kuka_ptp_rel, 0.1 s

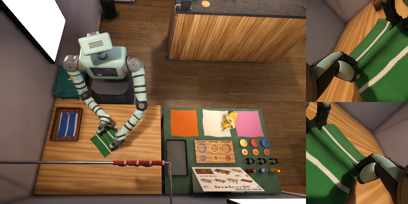R joints 30 0 -37 81 22 -125 130, 464 -67 19, 0 0 -100, 68 -73 0, 1, tips 14 36 102, 17 49 105, 4 50 105. L joints 64 24 -76 54 87 -37 3, 582 46 16, 0 1 -100, -68 73 0, 1, tips 14 -36 102, 18 -50 104, 3 -51 104. Torso joints 314. Base. Camera 758 316 1495, -37 4 -93, 0 100 4

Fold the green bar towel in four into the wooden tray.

R: PTP_REL {A1 0.12, A2 -0.32, A3 0.70, A4 1.71, A5 1.10, A6 -2.61, A7 0.26}
R: GRIP(0.0)
R: SET_middle({middle_x -0.3, middle_y -0.9, middle_z -0.1})
L: PTP_REL {A1 0.83, A2 1.35, A3 -0.10, A4 2.49, A5 -0.60, A6 -1.10, A7 2.45}
L: GRIP(0.0)
